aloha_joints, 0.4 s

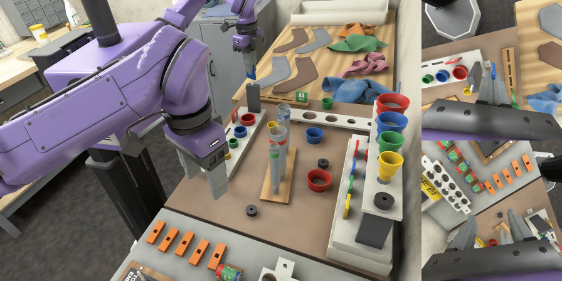R joints 143 72 60 116 -22 -127 27, 412 -315 237, 0 0 -100, -87 50 0, 59. L joints 151 71 43 134 -36 -106 58, 359 256 160, 1 1 -100, 51 86 1, 5. Torso joints 718. Base. Camera 579 -599 583, -35 70 -63, 93 32 -16
[2.642, 1.236, 0.750, 2.344, -0.631, -1.846, 1.007, 0.05, 2.493, 1.249, 1.039, 2.017, -0.390, -2.214, 0.468, 0.63, 0.718, 0.000, 0.000, 0.000]

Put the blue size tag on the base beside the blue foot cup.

[2.587, 1.060, 0.927, 2.349, -0.511, -1.783, 0.767, 0.00, 2.491, 1.249, 1.040, 2.017, -0.392, -2.211, 0.467, 0.63, 0.719, 0.000, 0.000, 0.000]
